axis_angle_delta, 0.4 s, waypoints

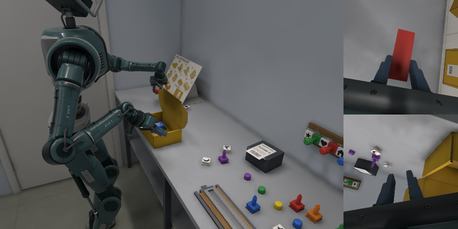R 370 -217 896, 75 7 -66, -43 81 -40, 24. L 457 418 864, -6 46 -88, 100 10 -1, 35. Base. Camera 197 -1142 1456, 20 87 -44, 97 -23 0

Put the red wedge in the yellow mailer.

right position: 0.0 0.1 0.0
left position: 0.0 0.0 0.0; rotation: -0.53 -0.11 -0.84 0.5; gripper: 3.0
base: -2.6 -1.9 1.4
